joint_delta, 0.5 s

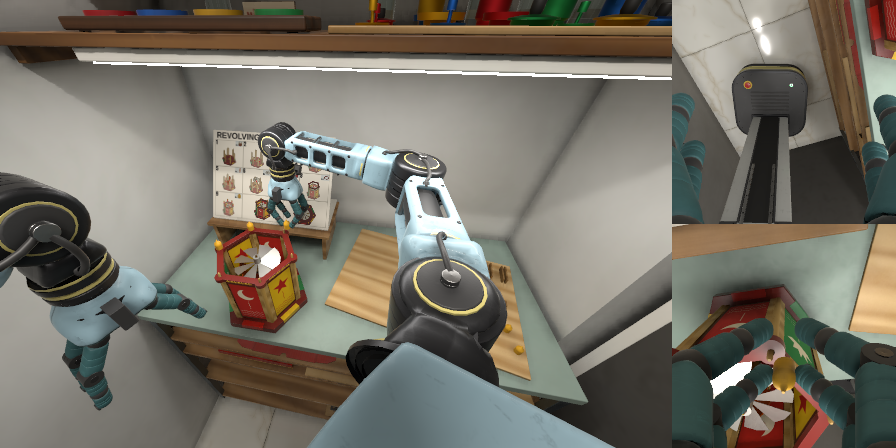R joints 86 75 -80 85 -92 95 -3, 478 -473 1040, 2 -1 -100, -97 -23 -1, 13, tips 19 -14 131, 19 15 131, -19 15 131, -19 -15 131. L joints 100 2 -83 84 -81 98 -6, 403 -80 1114, 0 0 -100, 0 -100 0, 112, tips 19 66 131, 19 -66 131, -19 -66 131, -19 66 131. Torso joints 748. Base. Head -60 39. Camera 98 -76 1459, 39 -67 -63, -86 -50 0

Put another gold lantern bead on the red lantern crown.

R502478495484495493504501t500500500i500500500m500495499r500505499 L500500500500501500500500 B500500500 E501500
